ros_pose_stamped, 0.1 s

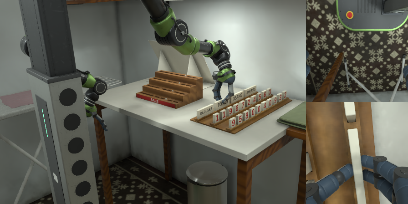R 587 -194 911, -18 3 -98, -7 100 5, 5, tips 0 -11 144, 12 11 146, -12 12 147. L 92 221 773, 2 -1 -100, -100 9 -2, 126, tips 0 75 145, 12 -74 147, -12 -74 147. Base. Camera -472 -1119 1398, 55 77 -33, 80 -60 -7
right_pose: {position: {x: 0.5872, y: -0.1937, z: 0.9106}, orientation: {x: 0.035, y: -0.995, z: -0.020, w: 0.090}}
right_gripper: {position: 0.0055}
right_thumb: {thumb_x: 0.0000, thumb_y: -0.0109, thumb_z: 0.1442}
right_index: {index_x: 0.0115, index_y: 0.0114, index_z: 0.1461}
right_middle: {middle_x: -0.0115, middle_y: 0.0118, middle_z: 0.1466}
left_pose: {position: {x: 0.0921, y: 0.2211, z: 0.7728}, orientation: {x: -0.673, y: 0.739, z: -0.010, w: 0.007}}
left_gripper: {position: 0.1261}
left_thumb: {thumb_x: 0.0000, thumb_y: 0.0752, thumb_z: 0.1454}
left_index: {index_x: 0.0115, index_y: -0.0741, index_z: 0.1465}
left_middle: {middle_x: -0.0115, middle_y: -0.0741, middle_z: 0.1465}
base: {forward: 0.0000, left: 0.0000, turn_left: 0.000}

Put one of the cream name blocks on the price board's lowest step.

right_pose: {position: {x: 0.5876, y: -0.1939, z: 0.9298}, orientation: {x: 0.037, y: -0.996, z: -0.033, w: 0.070}}
right_gripper: {position: 0.0000}
right_thumb: {thumb_x: 0.0000, thumb_y: 0.0167, thumb_z: 0.1276}
right_index: {index_x: 0.0115, index_y: -0.0111, index_z: 0.1347}
right_middle: {middle_x: -0.0115, middle_y: -0.0121, middle_z: 0.1336}
left_pose: {position: {x: 0.0918, y: 0.2211, z: 0.7729}, orientation: {x: -0.673, y: 0.739, z: -0.010, w: 0.007}}
base: {forward: 0.0000, left: -0.0001, turn_left: 0.000}
